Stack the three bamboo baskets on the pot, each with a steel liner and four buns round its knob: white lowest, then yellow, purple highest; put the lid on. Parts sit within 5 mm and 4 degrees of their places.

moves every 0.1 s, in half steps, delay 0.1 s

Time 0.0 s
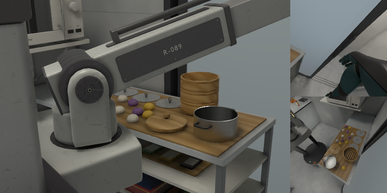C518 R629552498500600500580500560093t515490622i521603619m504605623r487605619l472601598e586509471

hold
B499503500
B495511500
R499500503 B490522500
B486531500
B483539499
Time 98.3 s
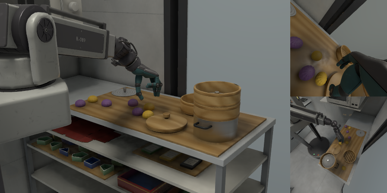C518 R500607576512598482584500555058t515511622i524584623m507584623r492531578l482532570e463550544

R502522499
hold
hold
hold
R502514499
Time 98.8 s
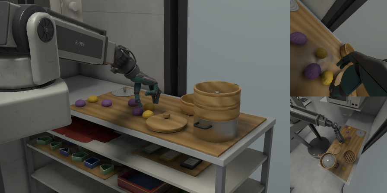C518 R499613576512598482584500554058t515511622i524584623m507584623r492531578l482532570e462555545

R501530497
R501542497
R501546497i500499500m500499500
R502540499t500503500i500496500m500495500
R502528499t500507500
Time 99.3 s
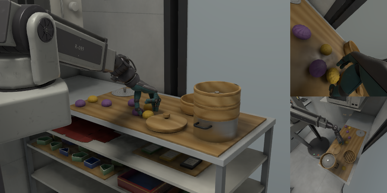C518 R499622576512598482584500554057t515511622i524583623m507583623r492531578l482532570e462562545

Rt500508500i500496500m500495500
Rt500502500i500496500m500496500
Rt500500501i500496500
R503500501t500500501
Rt500502500
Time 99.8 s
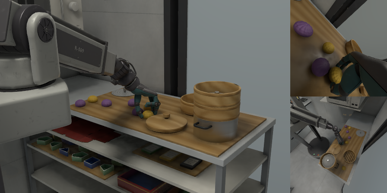C518 R499625575512598482584500554046t515516622i524577623m506577623r492531578l482532570e462565545

Rt500500499
Rt500502499i500498500m500498500r500500498l500500499
R504498498i500497500r500499497l501500498
R504490498r500499496l501500497
R502480499t500502500r500499496
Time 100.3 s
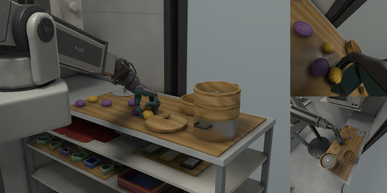C518 R499624575512598482584500554043t515517622i524575623m506575623r492531577l482532568e463565546

R502470499t500503500i500498500m500498500
R502464499
R502466499i500498500m500498500r500500498
R502472499m500498500
R502486499i500498500r500500499
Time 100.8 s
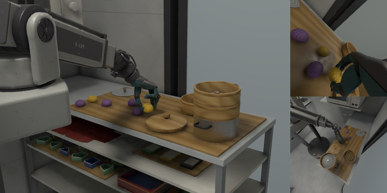C518 R499616575512598482584500554040t515518622i524573623m506574623r492530574l483532566e462558545

Rl500500501
Rr500500501l500500502
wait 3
Rl500500501
Rr499500501
Rl500501502
hold
hold
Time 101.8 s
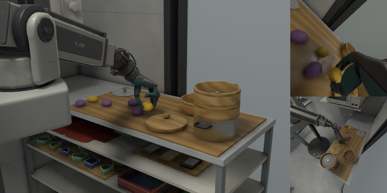C518 R499615575512598482584500554039t515518622i524572623m506573623r491530577l482532569e462557545

R502480499
R503456501500502500500
R502434499500506500500
R504420498500508500500
R507408497500508500500
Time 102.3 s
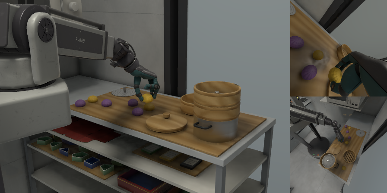C518 R499604575511598482586500552039t515518622i524572623m506573623r491531577l482532569e462550545

R512404492500510500500
R527410477498512501500
R544422462498512501500
R562442449500514500500
R573462438499514498500
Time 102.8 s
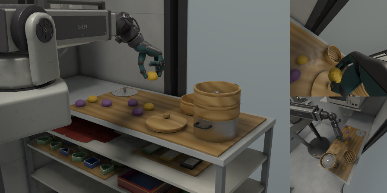C518 R506580569509598481591500542039t515518622i524572623m506573623r491531577l482532569e466530543

R577478434499514498500
R577484434500514500500
R579486433500514500500
R578486431499512498500
R578486431497512499500
